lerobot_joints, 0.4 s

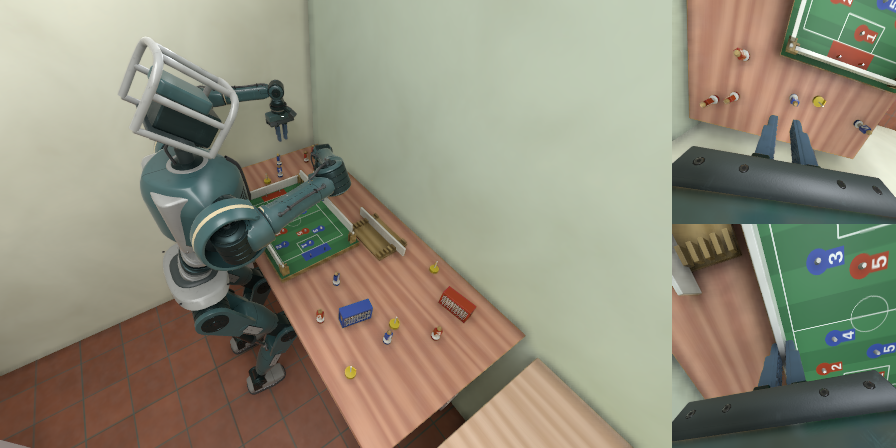R joints 98 -5 -115 69 -73 70 -20, 474 70 88, 0 -1 -100, -100 1 0, 7. L joints 101 68 -96 94 95 -94 -61, 458 394 205, 0 -1 -100, -100 -6 0, 19. Torso joints 389. Base. Camera -17 -766 925, 39 58 -72, 84 -54 1
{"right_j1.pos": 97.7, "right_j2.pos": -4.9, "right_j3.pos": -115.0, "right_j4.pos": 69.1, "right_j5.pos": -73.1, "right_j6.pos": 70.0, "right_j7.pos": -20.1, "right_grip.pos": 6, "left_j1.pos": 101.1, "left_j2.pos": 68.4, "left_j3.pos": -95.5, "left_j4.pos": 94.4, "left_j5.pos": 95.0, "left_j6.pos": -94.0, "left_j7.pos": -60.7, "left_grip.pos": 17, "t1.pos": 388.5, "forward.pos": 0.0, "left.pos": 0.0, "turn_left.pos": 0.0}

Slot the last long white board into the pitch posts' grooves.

{"right_j1.pos": 97.4, "right_j2.pos": -5.0, "right_j3.pos": -116.1, "right_j4.pos": 69.0, "right_j5.pos": -72.5, "right_j6.pos": 68.1, "right_j7.pos": -19.9, "right_grip.pos": 0, "left_j1.pos": 100.9, "left_j2.pos": 68.5, "left_j3.pos": -95.6, "left_j4.pos": 94.4, "left_j5.pos": 94.9, "left_j6.pos": -93.7, "left_j7.pos": -60.8, "left_grip.pos": 18, "t1.pos": 390.1, "forward.pos": 0.0, "left.pos": -0.1, "turn_left.pos": 0.0}
